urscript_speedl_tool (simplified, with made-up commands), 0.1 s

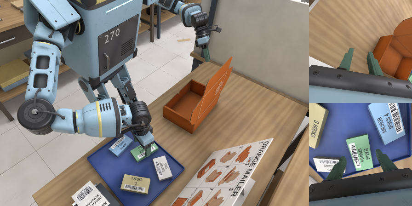R -50 748 458, 0 100 0, -57 0 82, 76. L 297 652 956, 30 86 -42, -33 -32 -89, 36. Base. Camera 1582, 0 73 69, 100 0 0

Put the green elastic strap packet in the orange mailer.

right: speedl(in_tool([-0.007, 0.009, 0.093, 0.00, 0.00, 0.00]), a=5)
right: rq_move(79)
left: speedl(in_tool([0.000, 0.000, 0.000, 0.00, 0.00, 0.00]), a=5)
left: rq_move(172)
set_base([0.000, 0.000, 0.00])
